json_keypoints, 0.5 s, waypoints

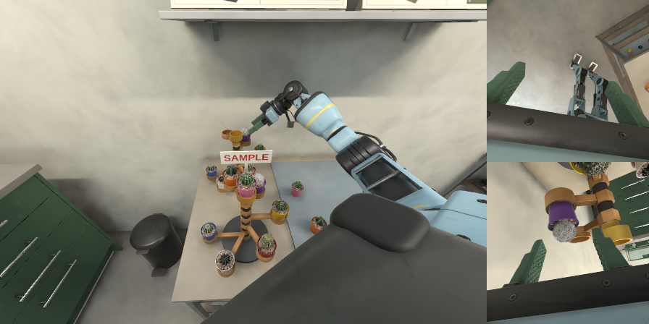R 663 -418 261, 50 51 -70, -71 70 0, 64. L 334 396 420, 0 0 -100, 26 -97 0, 110. Base. Head -32 40. Camera 148 -45 592, 65 -41 -64, -53 -85 0
{"right": {"points": [602.7, -478.5, 345.0, 692.6, -446.9, 260.9, 632.8, -388.4, 260.6]}, "left": {"points": [333.9, 396.6, 540.3, 351.1, 333.5, 420.5, 317.4, 459.1, 420.1]}, "base": [0.0, 0.0, 0.000], "head": [-0.559, 0.698]}

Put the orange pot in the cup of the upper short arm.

{"right": {"points": [466.8, -526.8, 289.3, 533.8, -459.9, 204.6, 454.6, -433.1, 204.3]}, "left": {"points": [333.9, 396.3, 540.3, 351.0, 333.3, 420.4, 317.4, 458.8, 420.1]}}
